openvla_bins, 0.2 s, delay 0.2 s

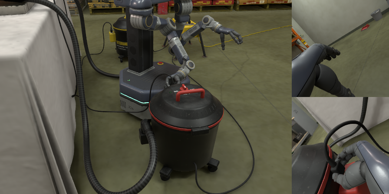R 157 -48 1361, 2 71 -71, -100 7 4, 21, tips 15 28 124, 24 63 125, 6 64 125, -10 43 56, -22 42 51. L 537 -326 1502, 34 94 5, -53 15 83, 96, tips 15 12 123, 21 -106 124, 4 -106 125, -13 -107 122, -28 -104 102. Camera 1015, -1 -85 -52

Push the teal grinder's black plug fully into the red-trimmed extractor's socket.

127 132 129 132 118 133 15 128 128 128 128 128 128 128 128 128 128 128 128 128 128 128 128 128 128 128 128 128 255 128 128 128 128 128 128 128 128 128 128 128 128 128 128 128
